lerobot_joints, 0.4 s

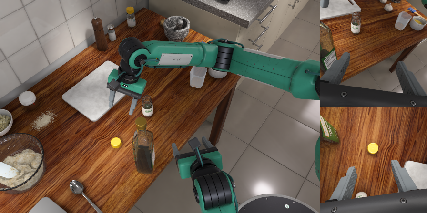R joints 54 52 -33 92 -109 96 -44, 664 -403 199, 29 19 -94, 90 -38 20, 60. L joints 51 5 -59 108 -121 63 -2, 468 -228 216, 6 -86 -51, -99 -10 4, 80. Torso joints 598. Camera 596 166 939, -6 -60 -80, -99 12 -1
{"right_j1.pos": 53.7, "right_j2.pos": 52.1, "right_j3.pos": -32.5, "right_j4.pos": 92.1, "right_j5.pos": -109.4, "right_j6.pos": 96.1, "right_j7.pos": -44.3, "right_grip.pos": 55, "left_j1.pos": 51.1, "left_j2.pos": 4.6, "left_j3.pos": -58.5, "left_j4.pos": 107.9, "left_j5.pos": -120.9, "left_j6.pos": 63.1, "left_j7.pos": -1.6, "left_grip.pos": 73, "t1.pos": 597.7}

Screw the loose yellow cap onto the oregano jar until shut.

{"right_j1.pos": 59.3, "right_j2.pos": 40.8, "right_j3.pos": -43.8, "right_j4.pos": 75.6, "right_j5.pos": -118.2, "right_j6.pos": 101.4, "right_j7.pos": -51.5, "right_grip.pos": 55, "left_j1.pos": 47.5, "left_j2.pos": -1.8, "left_j3.pos": -66.1, "left_j4.pos": 103.1, "left_j5.pos": -135.9, "left_j6.pos": 62.0, "left_j7.pos": 5.3, "left_grip.pos": 73, "t1.pos": 596.8}
